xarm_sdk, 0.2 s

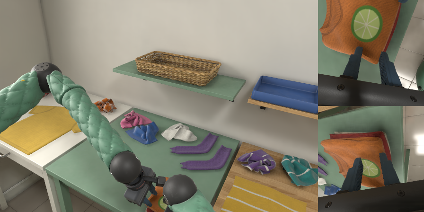R 552 -354 899, 41 16 -90, -91 3 -41, 31. L 552 -252 901, 41 -17 -90, -91 -4 -41, 31. Base. Camera 60 -545 1558, 77 43 -46, 50 -87 3
right.set_servo_cartesian([551.6, -354.4, 899.3, -155.6, 9.3, -87.6])
right.set_gripper_position(237)
left.set_servo_cartesian([551.9, -252.1, 900.5, -155.6, -10.1, -92.0])
left.set_gripper_position(238)
base.move(0.0, 0.0, 0.0)

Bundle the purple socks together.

right.set_servo_cartesian([564.2, -361.7, 928.1, -161.7, 7.1, -83.5])
left.set_servo_cartesian([564.4, -234.4, 928.6, -163.3, -10.9, -88.6])
base.move(0.0, -0.1, 0.0)
